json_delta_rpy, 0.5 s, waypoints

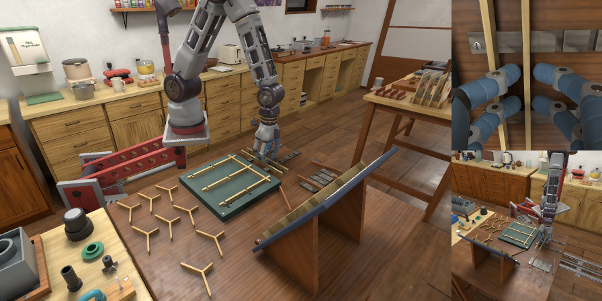R 606 -284 823, -1 0 -100, 85 53 0, 11, tips 19 -13 146, 18 14 146, -18 13 146, -18 -14 146. Base. Camera 356 -1079 1335, 10 86 -50, 99 -13 -2

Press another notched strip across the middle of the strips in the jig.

{"arm": {"position": {"x": -0.1, "y": 0.0, "z": -1.0}, "grip": 0.02, "thumb": {"thumb_x": -0.5, "thumb_y": 2.8, "thumb_z": 0.2}, "index": {"index_x": 0.0, "index_y": -6.4, "index_z": 0.0}, "middle": {"middle_x": 0.0, "middle_y": -4.2, "middle_z": -0.5}, "ring": {"ring_x": 0.0, "ring_y": 6.3, "ring_z": 0.1}}, "base": {"forward": 0.0, "left": 0.1, "turn_left": 0.0}}
